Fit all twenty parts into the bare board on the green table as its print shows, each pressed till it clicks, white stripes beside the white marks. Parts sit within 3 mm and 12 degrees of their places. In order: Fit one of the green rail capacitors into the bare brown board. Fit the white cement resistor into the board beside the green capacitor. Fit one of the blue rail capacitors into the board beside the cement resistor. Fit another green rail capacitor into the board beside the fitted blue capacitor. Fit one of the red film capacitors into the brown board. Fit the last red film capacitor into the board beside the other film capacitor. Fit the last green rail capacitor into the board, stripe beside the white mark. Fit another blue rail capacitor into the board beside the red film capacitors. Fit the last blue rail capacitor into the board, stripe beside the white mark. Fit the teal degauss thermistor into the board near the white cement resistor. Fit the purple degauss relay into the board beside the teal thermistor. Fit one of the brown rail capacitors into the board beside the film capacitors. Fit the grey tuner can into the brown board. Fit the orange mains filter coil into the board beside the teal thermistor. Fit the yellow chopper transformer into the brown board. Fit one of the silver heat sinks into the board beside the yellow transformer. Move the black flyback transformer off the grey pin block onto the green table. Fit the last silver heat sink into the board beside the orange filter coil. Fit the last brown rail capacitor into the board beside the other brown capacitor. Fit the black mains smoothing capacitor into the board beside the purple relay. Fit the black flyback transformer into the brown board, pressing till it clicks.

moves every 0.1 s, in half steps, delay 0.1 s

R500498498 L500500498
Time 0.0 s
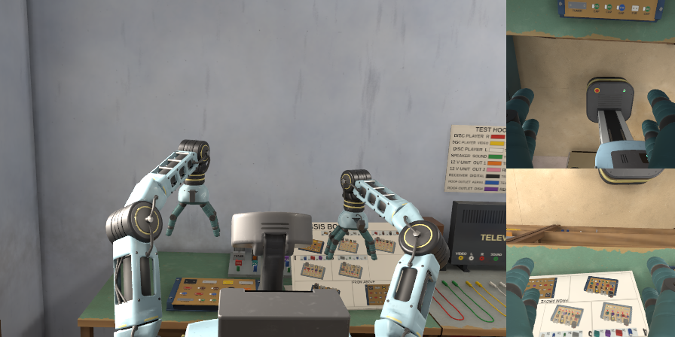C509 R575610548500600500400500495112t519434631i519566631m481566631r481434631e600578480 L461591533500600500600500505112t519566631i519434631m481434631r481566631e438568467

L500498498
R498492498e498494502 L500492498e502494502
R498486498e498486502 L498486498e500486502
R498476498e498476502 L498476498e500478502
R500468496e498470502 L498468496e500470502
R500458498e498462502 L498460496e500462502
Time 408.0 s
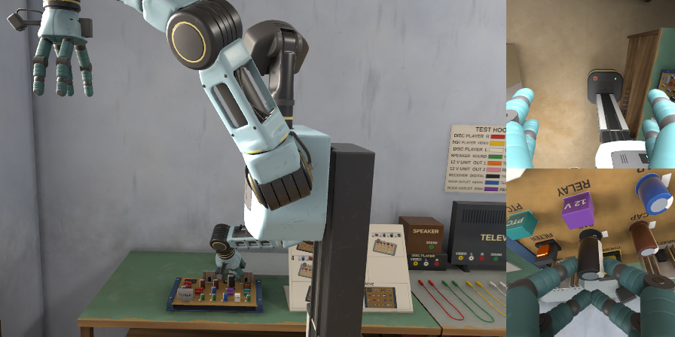C509 R486653603515580558403500525019t519482630i519517631m481506627r481495627e548589547 L416497443500600500495500600112t519566631i519434631m481434631r481566631e481474420

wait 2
R503502499
R502504501
R502506501
R500508500
R501510498
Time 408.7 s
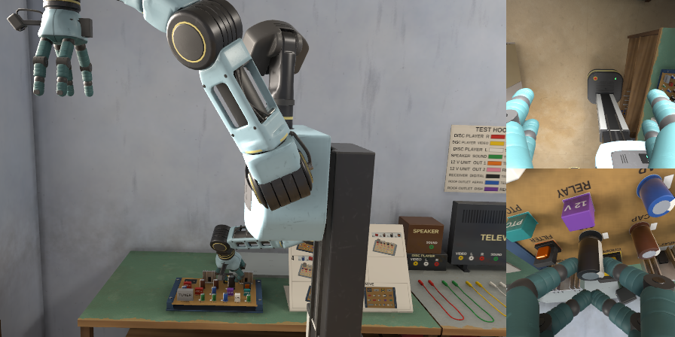C509 R486653603514580558403500525019t519482630i519517631m481506627r481495627e547589547 L416497443500600500495500600112t519566631i519434631m481434631r481566631e481474420

R503510499
R503510499
hold
R502510501
hold
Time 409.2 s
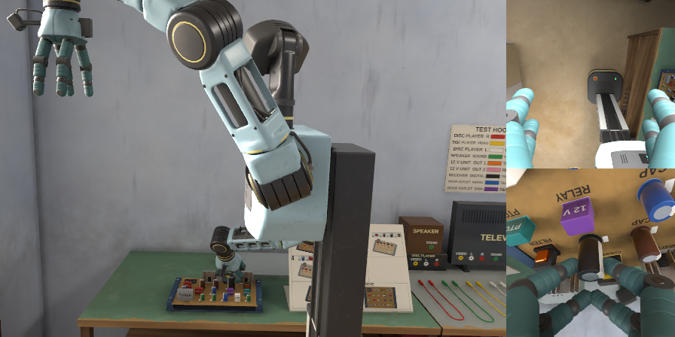C509 R486655603514580558403499525019t519482630i519517631m481506627r481495627e547589547 L416497442500600500495500600112t519566631i519434631m481434631r481566631e481474420

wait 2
Rt500520492i499468482m500483489r500518489
R503508502t500530484i500455467m500469476r500531476
R503512502t500534479i500451458m500465469r500535468
R503514502t500535479m500465468r500535468
R505518503i500451457
R505520503500500500500
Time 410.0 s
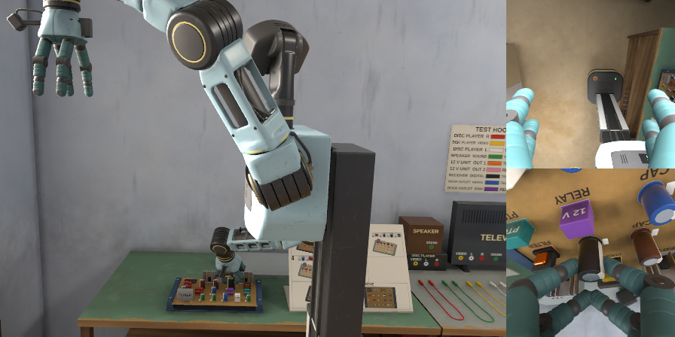C509 R486656603514580558403499525017t518483629i519517631m481505626r481496627e547589547 L416497442500600500495500600112t519566631i519434631m481434631r481566631e481474420

R505522503
R503524502t501535478i500451458
R503524502
hold
hold
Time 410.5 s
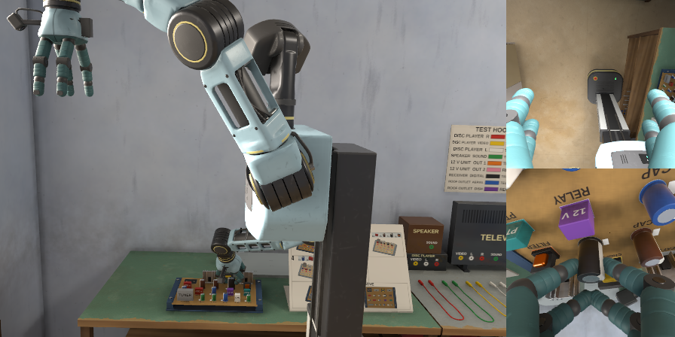C509 R486656603513580558403498525017t518483629i519517630m481505626r481496627e547589547 L416497442500600500495500600112t519566631i519434631m481434631r481566631e481474420

R503512499
R503502499t500527486i500459473m500471478r500529478
R503498499t500510496i500484494m500489494r500511494
Rt500499500i500501500m500501500r500499500
R501498498t500497500i500503500m500503500r500497500
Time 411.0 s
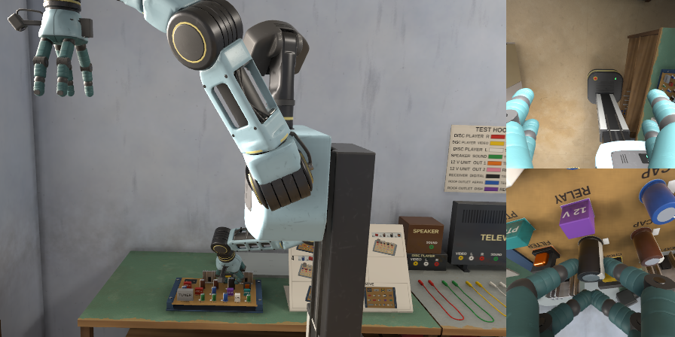C509 R486656603514581558403499525019t518483629i519518631m481506627r481495627e547589547 L416497443500600500495500600112t519566631i519434631m481434631r481566631e481474420

R501496498t500496500i500504500m500504500r500496500
R501484498t500493501i500505500m500512502r500488502
R502472501m500514503r500486503
R501456503498496499500t500498501m500512503r500487503
R500448507498492499500i500501500m500508502
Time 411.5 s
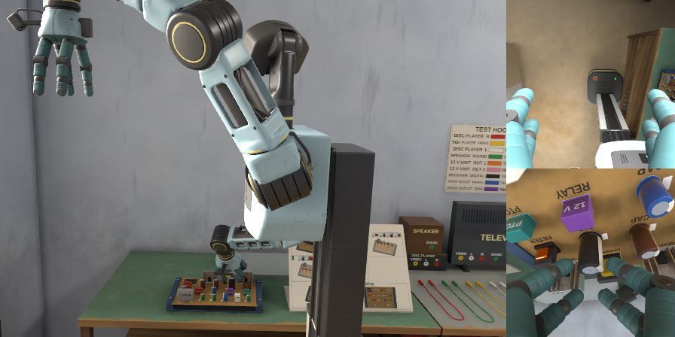C509 R486653603514580558403499525033t518475630i519524631m481518629r481482629e547589546 L416497443500600500495500600112t519566631i519434631m481434631r481566631e481474420

R499458506498492499500r500495501
Rm500503501
hold
hold
hold
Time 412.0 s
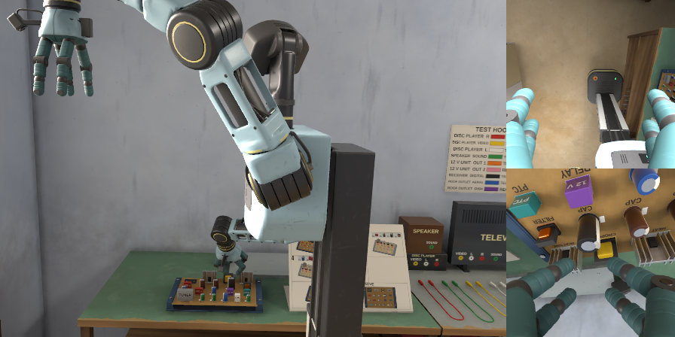C509 R485647604512581558402500521032t518476631i519524631m481524631r481476631e549587547 L416497443500600500495500600112t519566631i519434631m481434631r481566631e481474420

R503500499
hold
R504500500
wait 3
R498490511494488501500
R494480525490474501500
R490474539487462502500
R490472548487456502500t500493500i500506500m500507500r500493500
